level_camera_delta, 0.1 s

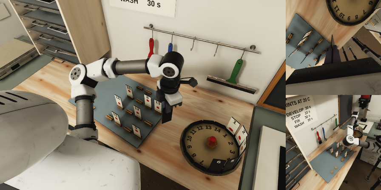R 69 571 441, -1 100 1, 37 1 -93, 2. Base. Camera 844, -4 74 67, 100 5 0

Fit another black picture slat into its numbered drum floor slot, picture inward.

R530508463500538500498 B500500500
